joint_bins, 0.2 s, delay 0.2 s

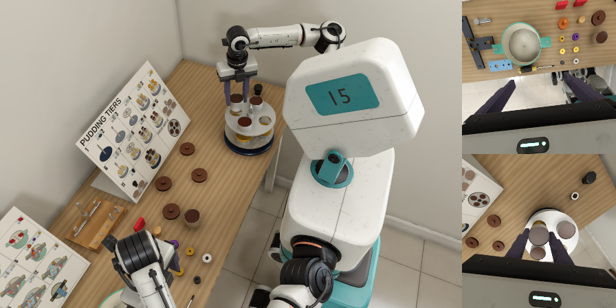R joints 123 61 -112 99 -73 95 -93, 448 -342 182, -1 0 -100, -78 -63 0, 51. L joints 130 75 -98 110 112 -115 40, 346 379 261, 0 0 -100, 0 -100 0, 128. Torso joints 300. Base. Camera 110 541 1123, 22 -55 -80, -92 -38 1

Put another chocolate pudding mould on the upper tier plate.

128 128 128 128 128 128 128 83 128 128 128 128 128 128 128 255 128 128 128 128
